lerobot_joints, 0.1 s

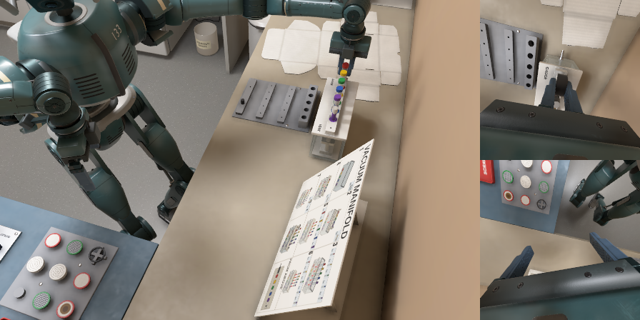R joints -22 130 46 131 -51 78 -167, 298 -210 307, 0 -1 -100, -74 68 0, 110. L joints 77 55 -60 47 71 -98 -81, 530 547 174, 1 0 -100, 94 35 1, 17. Torso joints 360. Base. Camera 908 -399 992, -41 46 -79, 78 62 -4
{"right_j1.pos": -21.6, "right_j2.pos": 130.5, "right_j3.pos": 45.5, "right_j4.pos": 131.3, "right_j5.pos": -51.1, "right_j6.pos": 78.1, "right_j7.pos": -166.8, "right_grip.pos": 100, "left_j1.pos": 76.8, "left_j2.pos": 54.5, "left_j3.pos": -59.5, "left_j4.pos": 46.7, "left_j5.pos": 71.0, "left_j6.pos": -98.1, "left_j7.pos": -81.0, "left_grip.pos": 15, "t1.pos": 359.7, "forward.pos": 0.0, "left.pos": 0.0, "turn_left.pos": 0.0}

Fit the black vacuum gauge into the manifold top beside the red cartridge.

{"right_j1.pos": -21.6, "right_j2.pos": 130.7, "right_j3.pos": 45.7, "right_j4.pos": 131.0, "right_j5.pos": -50.9, "right_j6.pos": 78.3, "right_j7.pos": -166.9, "right_grip.pos": 100, "left_j1.pos": 76.8, "left_j2.pos": 54.1, "left_j3.pos": -59.7, "left_j4.pos": 46.2, "left_j5.pos": 70.8, "left_j6.pos": -98.6, "left_j7.pos": -81.0, "left_grip.pos": 0, "t1.pos": 358.7, "forward.pos": 0.0, "left.pos": 0.0, "turn_left.pos": 0.0}
